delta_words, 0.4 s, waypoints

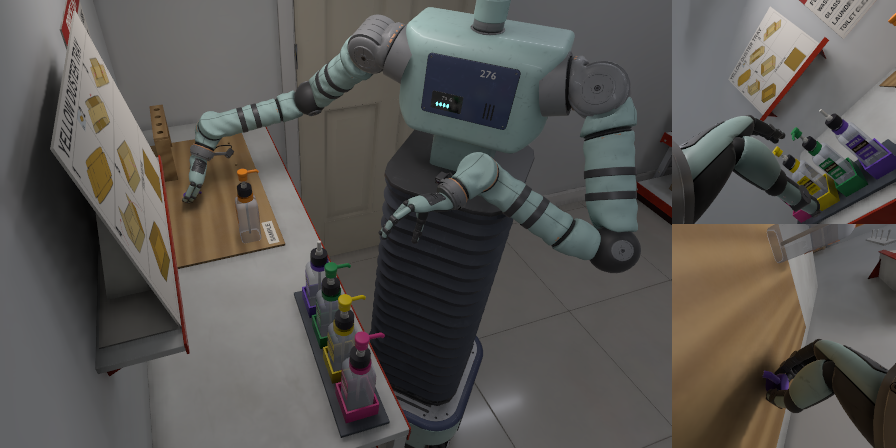R -403 847 1103, -50 86 -4, 10 1 -100, 17, tips 13 25 104, 17 54 105, 4 54 105. L 137 652 728, -46 84 -30, 74 55 40, 81, tips 13 10 103, 18 -86 105, 3 -89 105. Base. Camera 879, 1 65 76, 100 -1 0

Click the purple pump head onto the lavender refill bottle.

R right 9 near 9 cw 17 close 15t501511497i500493498m500496499 L left 1t500500500i500497499m500500500 B500500500
